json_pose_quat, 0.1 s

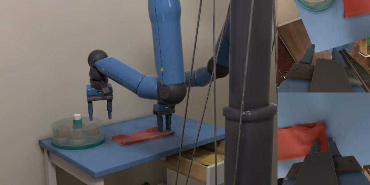R 505 -130 838, -1 0 -100, -4 -100 0, 35. L 359 290 1002, 16 -8 -98, -42 -91 0, 60. Base. Camera -984 1012 1401, 81 -55 -20, -56 -83 -3
{"right": {"position": [0.505, -0.130, 0.838], "rotation": [0.002, -1.000, 0.018, 0.004], "gripper": 0.035}, "left": {"position": [0.359, 0.290, 1.002], "rotation": [0.021, 0.973, -0.212, 0.085], "gripper": 0.060}, "base": [0.000, 0.000, 0.000]}

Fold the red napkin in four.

{"right": {"position": [0.505, -0.130, 0.834]}}
